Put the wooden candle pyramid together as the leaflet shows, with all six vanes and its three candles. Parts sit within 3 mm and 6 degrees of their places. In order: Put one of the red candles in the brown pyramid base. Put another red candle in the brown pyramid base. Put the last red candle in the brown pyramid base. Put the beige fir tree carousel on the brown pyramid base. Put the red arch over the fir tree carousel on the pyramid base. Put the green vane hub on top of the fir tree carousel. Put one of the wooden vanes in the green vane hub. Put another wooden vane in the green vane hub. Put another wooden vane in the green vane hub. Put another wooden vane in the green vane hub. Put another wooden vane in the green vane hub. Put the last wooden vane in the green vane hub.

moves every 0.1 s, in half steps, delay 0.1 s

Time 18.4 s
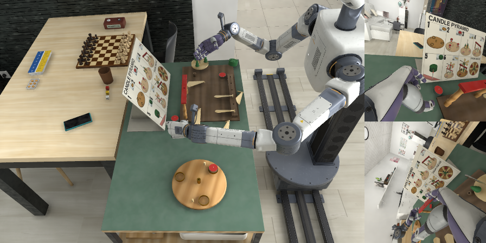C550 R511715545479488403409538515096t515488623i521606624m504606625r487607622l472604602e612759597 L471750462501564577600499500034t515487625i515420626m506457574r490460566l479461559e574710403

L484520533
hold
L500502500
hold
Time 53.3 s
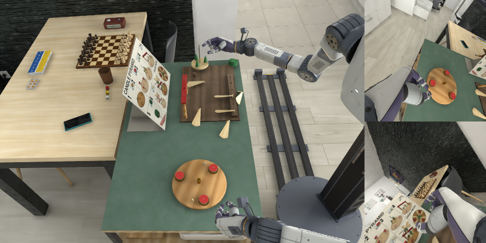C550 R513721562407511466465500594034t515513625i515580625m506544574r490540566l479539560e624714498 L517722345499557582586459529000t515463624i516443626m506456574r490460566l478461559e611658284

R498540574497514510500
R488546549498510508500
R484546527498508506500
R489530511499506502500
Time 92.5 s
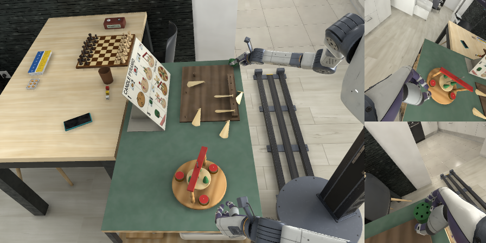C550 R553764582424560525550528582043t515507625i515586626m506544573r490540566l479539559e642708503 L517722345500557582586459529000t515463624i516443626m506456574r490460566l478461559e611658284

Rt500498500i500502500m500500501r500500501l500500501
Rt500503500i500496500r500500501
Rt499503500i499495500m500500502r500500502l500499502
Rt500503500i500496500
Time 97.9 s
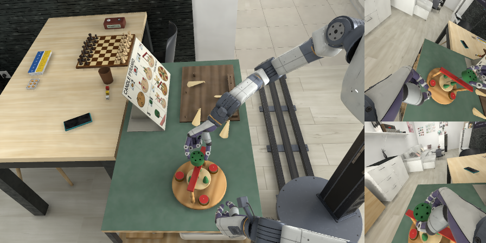C550 R495718392490568427401500513030t515515624i515575625m506545563r490543556l478542551e576704487 L517722345500557582586459529000t515463624i516443626m506456574r490460566l478461559e611658284

hold
R498508499
R499516498501500498500
R499520498
R498520499
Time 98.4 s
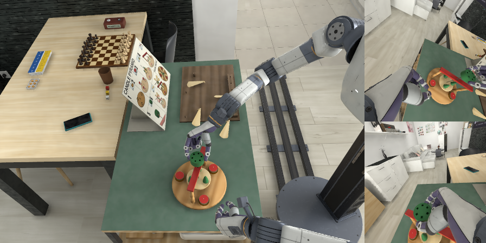C550 R495720392490568427401501514030t515515624i515575625m506545563r490543556l478542551e576704487 L517722345500557582586459529000t515463624i516443626m506456574r490460566l478461559e611658284

R500522500
R500520500
R500510500
hold
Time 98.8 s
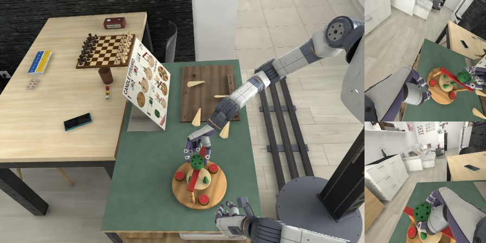C550 R494724392491568427401501514030t515515624i515575625m506545563r490543556l478542551e577706486 L517722345500557582586459529000t515463624i516443626m506456574r490460566l478461559e611658284

hold
R500502500t500508499i501493499
Rt499500500i500499500
Rt500498500i500502500
Rt500496500i500504500
Rt500490500i500512500m500499503r500499502l500499502
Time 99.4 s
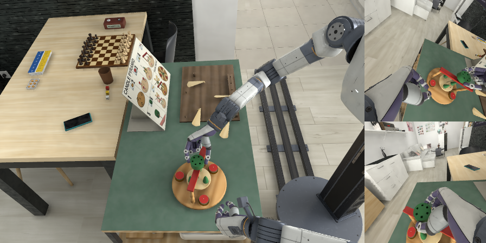C550 R494725392490568427401501514033t515512624i515577625m506545563r490543556l478542551e577706486 L517722345500557582586459529000t515463624i516443626m506456574r490460566l478461559e611658284

Ri500511500m500500506r500500504l500499504
Rt500495500m500500506r500499504l500499503
Rt500500499i500502500m500500506l501498503
Rt500501500m500499505r500497504l501499503
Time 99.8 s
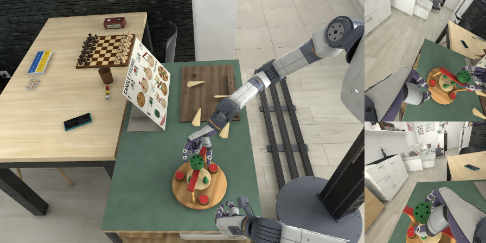C550 R494725392490568427401501514047t515504624i515588625m506544569r490542560l478540555e577706486 L517722345500557582586459529000t515463624i516443626m506456574r490460566l478461559e611658284

Rt500501500m500499504r500498504l501499504
Rl500500503
Rr500500502
Rr500500502
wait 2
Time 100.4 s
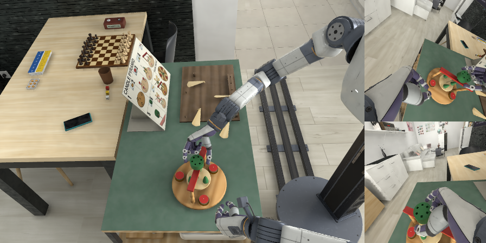C550 R494725392490568427401501514046t515505624i515588625m506543574r490540565l478539559e577706486 L517722345500557582586459529000t515463624i516443626m506456574r490460566l478461559e611658284

R501478511t500512500i500488500e494488515
R503456519e491480526
R506448529t500511500i500488500e493478533
R512456539t500509500i500488500e501478542
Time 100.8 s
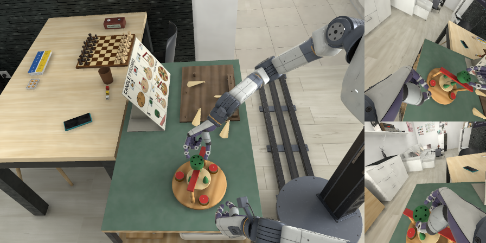C550 R495719395490568427401501514030t515515624i515578625m506543574r490540566l478539559e576704489 L517722345500557582586459529000t515463624i516443626m506456574r490460566l478461559e611658284

R526470563t500508500i500488500e520472564
R538484586502502499500t500509500i500489500e541466584
R548496603502504499500t500510500i500494500e555454599
R553504608502504501500t500502499i500496499
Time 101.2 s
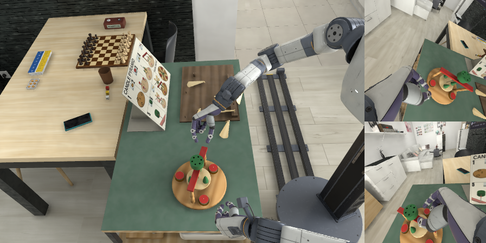C550 R501713410489569428401501515013t515525624i515564626m506543574r490540566l478539559e581698502 L517722345500557582586459529000t515463624i516443626m506456574r490460566l478461559e611658284

R555508609502502501500t500506498i501491497m500500499r500500499l501500499
R552512604504502499500t500501500i500498500m500500501r500500501l501500500
R546514594504502499500t500506499i500495499m500500499r500500499l501500499e554402580
R540514580502502499500t501510498i501492498m500500497r500500497l500500498
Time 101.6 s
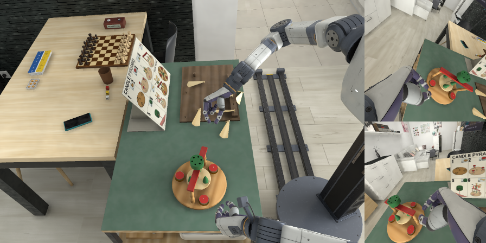C550 R512715434487571430402500518006t515530624i516559625m506543574r490540566l479539559e596683524 L517722345500557582587459529000t515463624i516443626m506456574r490460566l478461559e611658284

R536514572502502499500t500498501i500503501m500500501r500500501l500500501e558446539
R539516577502504499500t500497502i499507502r500500502e582482525
R543518583504504499500t499495502m500500502r500500502e596500514
R548524595504504499500e598484515
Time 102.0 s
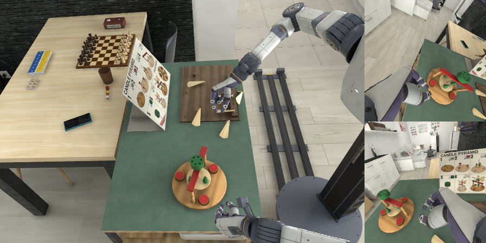C550 R521718450486572432402500520005t515532624i516560625m506543574r490540566l479539559e609670533 L517722345500557582586459529000t515463624i516443626m506456574r490460566l478461559e611658284

R550526601504504499500e597474511
R551530606505504497500e599478503
R551532606504504499500e588476498
R554536604504504499500e586484491
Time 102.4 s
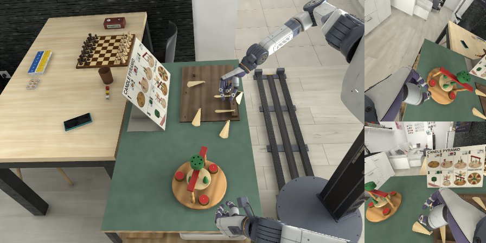C550 R532724473485574435403501523006t515531625i516562626m506543574r490540566l479539560e631667536 L517722345500557582587459529000t515463624i516443626m506456574r490460566l478461559e611658284

R552538604504504499500e588512477
R552542604504504499500e592552453
R551544599504504499500e588588429
R550552597504504499500e570606414
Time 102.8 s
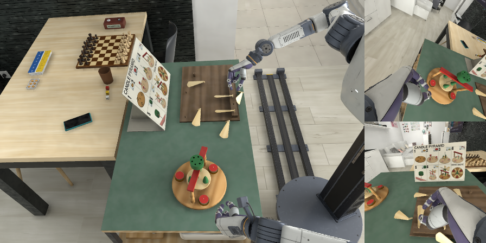C550 R543732496483576438404500527006t515531625i516562626m506543574r490540566l479539560e650669530 L517722345500557582586459529000t515463624i516443626m506456574r490460566l478461559e611658284

R549558593504502499500e541602414
R543566583504502499500e515572440
R538576573
R529576554502502499500
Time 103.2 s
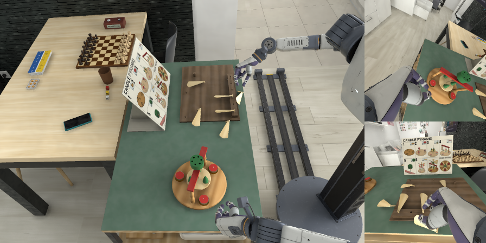C550 R553746515481578440404500529006t515531625i516562626m506543574r490540566l479539560e661690513 L517722345499557582586459529000t515463624i516443626m506456574r490460566l478461559e611658284

R516568532502502499500
R509548513
R503520503
hold
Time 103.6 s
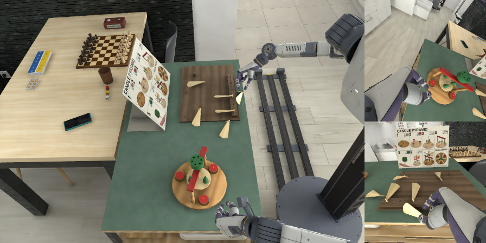C550 R556758521481578440405500530006t515531625i516562626m506543574r490540566l479539560e658696509 L517722345500557582586459529000t515463624i516443626m506456574r490460566l478461559e611658284

hold
R500502500
R497516497
R495530495502500501500
